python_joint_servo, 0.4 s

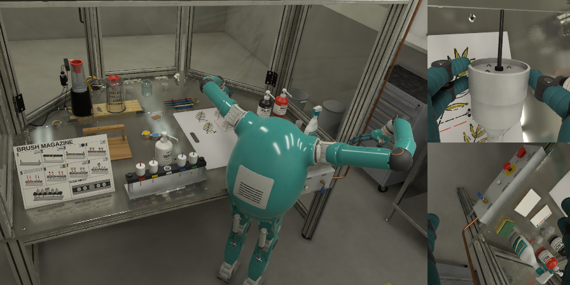R joints 74 132 -58 121 143 -83 -90, 243 -380 344, 5 41 -91, -20 90 39, 126, tips 0 -75 146, 12 74 147, -12 74 147. L joints 70 81 -85 58 -62 34 -59, 596 600 120, 59 1 -80, 60 -68 43, 59, tips 0 38 145, 12 -38 147, -12 -38 147. Torso joints 487. Base. Camera -1425 -375 1334, 73 36 -58, 51 -85 11
right.servo_j([1.284, 2.300, -1.014, 2.113, 2.503, -1.450, -1.568])
right.gripper.move(0.126)
right.move_thumb(0.000, -0.075, 0.146)
right.move_index(0.012, 0.074, 0.147)
right.move_middle(-0.012, 0.074, 0.147)
left.servo_j([1.222, 1.412, -1.484, 1.019, -1.079, 0.600, -1.035])
left.gripper.move(0.059)
left.move_thumb(0.000, 0.038, 0.145)
left.move_index(0.012, -0.038, 0.147)
left.move_middle(-0.012, -0.038, 0.147)
torso.move(0.487)
base.move(0.000, 0.000, 0.000)

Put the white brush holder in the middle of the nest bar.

left.servo_j([1.168, 1.549, -1.445, 1.258, -1.142, 0.265, -1.045])
left.gripper.move(0.044)
left.move_thumb(0.000, 0.009, 0.137)
left.move_index(0.012, -0.012, 0.141)
left.move_middle(-0.012, -0.013, 0.141)
